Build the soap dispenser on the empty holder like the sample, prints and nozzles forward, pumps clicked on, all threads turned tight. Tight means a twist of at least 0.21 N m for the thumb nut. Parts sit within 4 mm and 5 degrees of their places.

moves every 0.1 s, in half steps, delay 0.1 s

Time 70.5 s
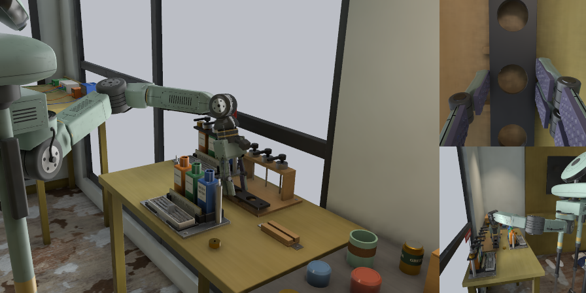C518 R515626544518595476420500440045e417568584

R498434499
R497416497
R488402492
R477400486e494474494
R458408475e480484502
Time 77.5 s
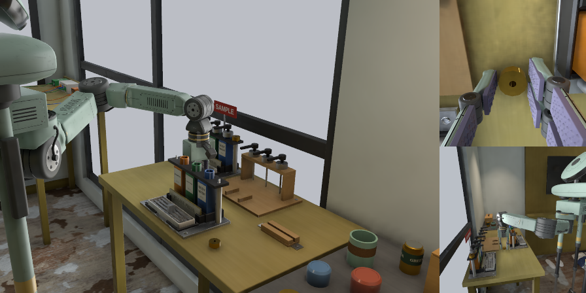C518 R486631556500600500416500445028e402569589

hold
hold
R500500500500500500494
hold
hold
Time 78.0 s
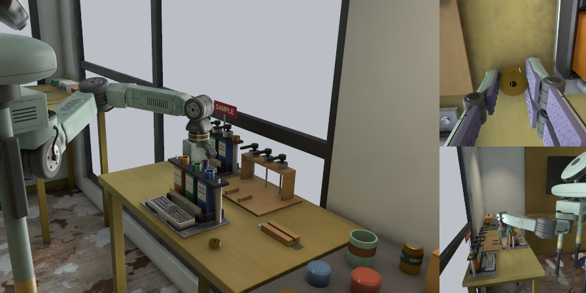C518 R486631556500600500416500445026e402569589

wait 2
R500482500
R500462500
R500434500
R498416499
R496400499500496500500
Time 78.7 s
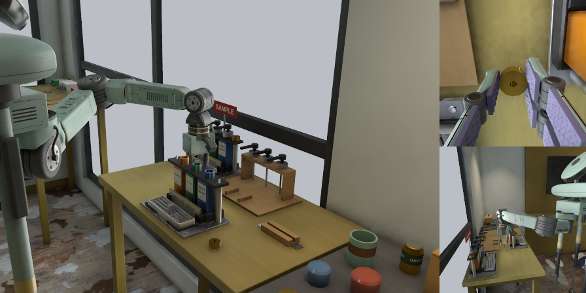C518 R486624556500600500416500445026e401565588

R493396495500492500500
R482398490500482500500
R473408482500470500500
R460434475499458502500e477474492
R453458471499450502500e473488499
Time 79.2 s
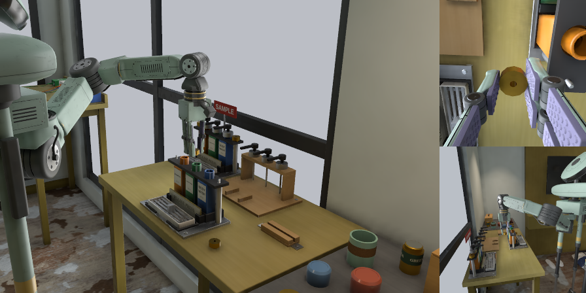C518 R483598554501600500424501435026e398552584

R451484470499448502500e466488499
R457500472500452500500e470496502
R469514480500464500500e483520511
R482522490499480502500e493524513
R491516497
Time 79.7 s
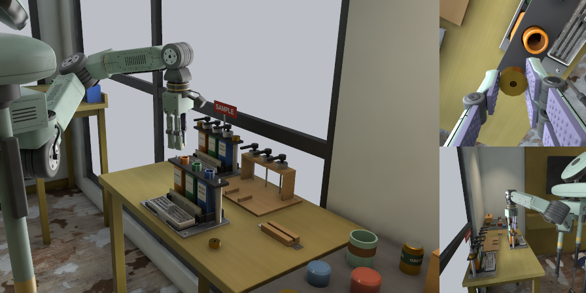C518 R472593547501600501457501410026e391551584

hold
R500500500
hold
hold
hold
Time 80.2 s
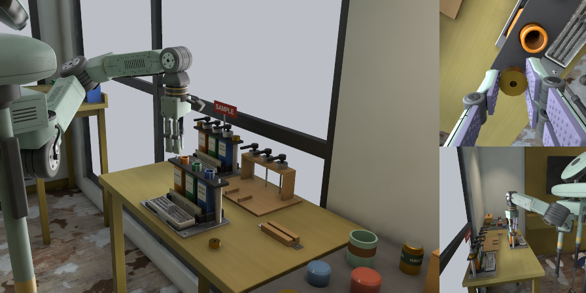C518 R470595546500600500460500408026e391553585

R500506500
R499514502500498500500
R499516502
R500512500
R500512500
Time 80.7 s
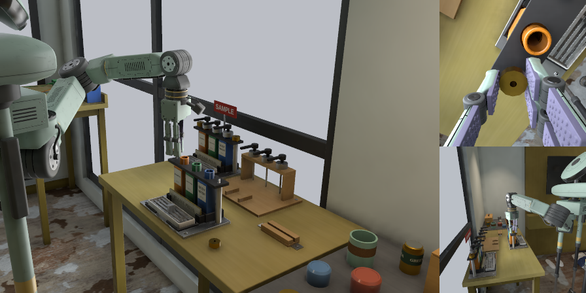C518 R470598547500600500461500408026e391554585

R500512500
hold
hold
R500502500500548500506
R500502500500594500500
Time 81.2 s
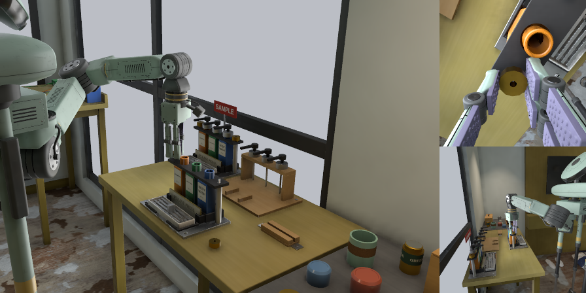C518 R470599547500600500458500409026e391554586

R500502500500614500500e520548516
R500502500500618500500e510524508
R500502500500618500500e499504502
R500502500500616500500e497502501
R500502500500614500500e498498499
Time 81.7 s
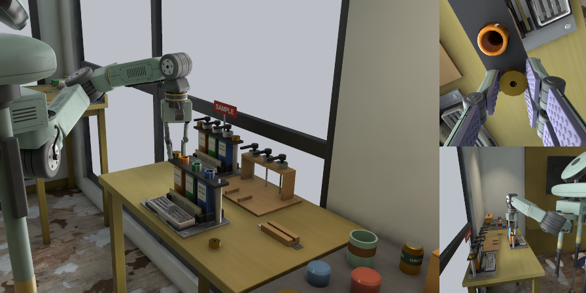C518 R470599546500600500401500489026e394562588

R501502503500616500500e500502500
R501502503500616500500e500500500
R501502503500616500500e498498499
R501502503500614500500e500500500
R501500503500614500500e498498499
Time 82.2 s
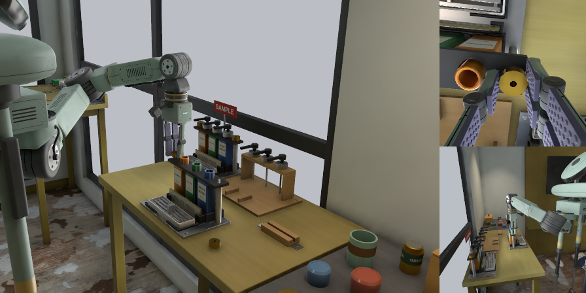C518 R470599546500600500441500581026e394561588

R502500501500616500500e505510504
R502502501501600498510
R502500501501522498505
R502500501500440500500
R500498500500394500500e476448483
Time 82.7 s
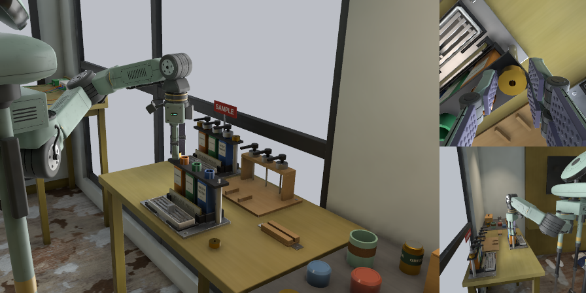C518 R471600547500600500497500600031e395564589

R500500500500386500500
R500500500500384500500
R500500500500384500500e488476492
R500500500500382500500e499504504
R500500500498384499500e499506504
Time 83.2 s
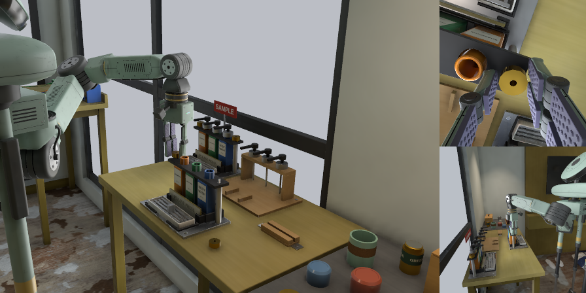C518 R471600547500600500408500540031e390553585

R500500500500384500500e497500501
R500500500500384500500e500500500
R500500500500384500500e499496497
R500500500500386500500e498500499
R500498500500384500500e503506503
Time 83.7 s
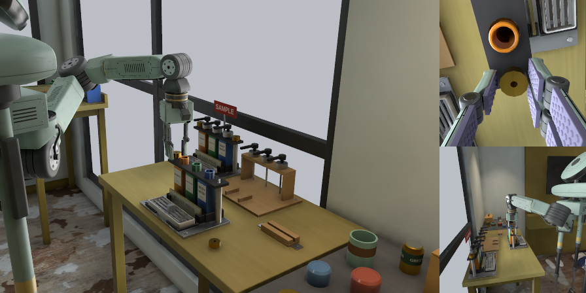C518 R471600547500600500414500448031e390553585

R500500500500400500492e503506503
R500500500500476500500
R500500500500562500500
R500500500500606500500
R500500500500614500500e515536512
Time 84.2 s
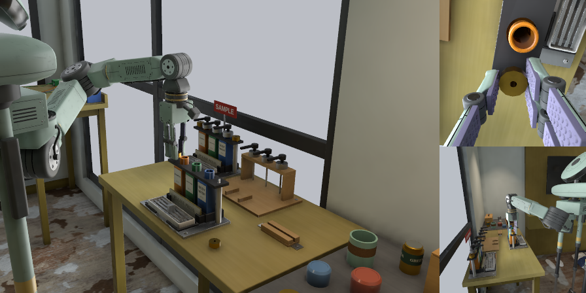C518 R470600547500600500420500440026e393560587

R500500500500618500496e509518505
R500500500500616500500e500500500
R500500500500614500500e502502501
R500500500500616500500e500500500
R502500501500614500500e498496499
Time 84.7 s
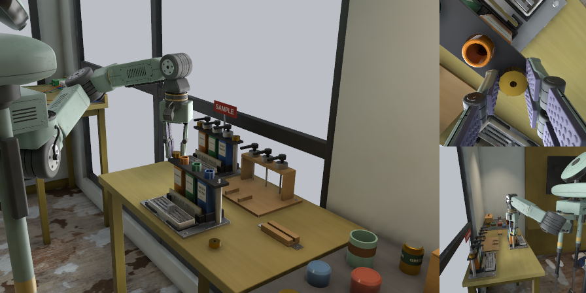C518 R470600546500600500405500530026e394562588

R501500503500616500500e500500500
R501500503500618500500e496496499
R501500503500616500500e500500500
R502500501501616498500e500500500
R502500501501602498510
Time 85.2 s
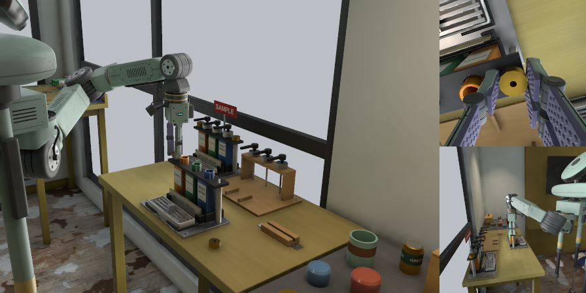C518 R470600546499600500478500597026e394561588

R502500501500524500505e496494499
R502500501500438500500
R500498500500394500500
R500498500500386500500
R500500500500384500500e485470488
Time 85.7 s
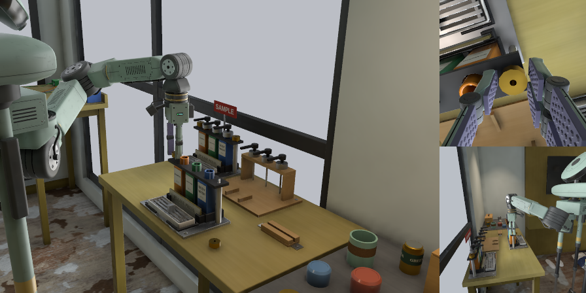C518 R471600546500600500458500591031e392557586

R500500500501386498500e496498499
R500500500501382498500e497500501
R500500500500384500500e499502502
R500500500500384500500e496496499
R500500500498384499500e498500499
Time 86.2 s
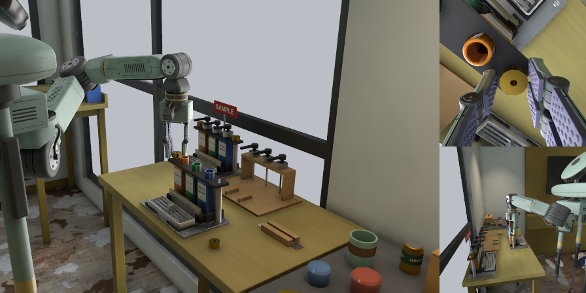C518 R471600547500600500400500509031e390553585

R500500500500384500500e501506504
R500500500500382500500e501502503
R500500500500384500500e500500500
R500500500500400500492e498500499
R500500500500474500500
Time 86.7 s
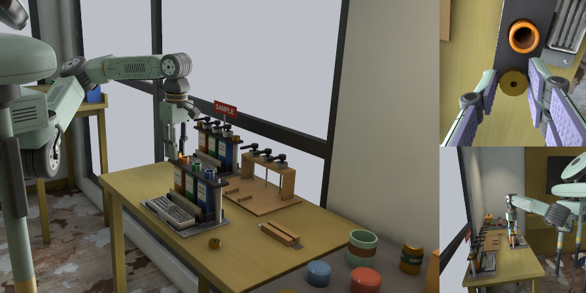C518 R471600547500600500442500419031e390553585

R500500500500562500500
R500500500500608500500
R500500500500614500500e513532511
R500500500500618500500e507514505
R500500500500616500496e499502502
